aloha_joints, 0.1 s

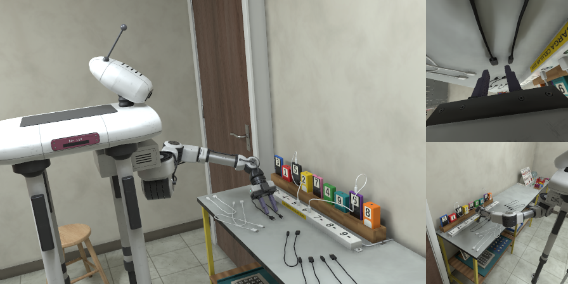R joints -71 94 107 94 -136 -61 -97, 730 82 38, 4 -67 -74, 100 4 1, 34. Torso joints 612. Base. Camera -58 -1470 822, 32 91 -26, 93 -36 -10
[-1.238, 1.638, 1.859, 1.644, -2.382, -1.061, -1.684, 0.31, 0.612, 0.000, 0.000, 0.000]

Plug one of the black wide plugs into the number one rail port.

[-1.238, 1.631, 1.865, 1.646, -2.375, -1.055, -1.683, 0.31, 0.612, 0.000, 0.000, 0.000]
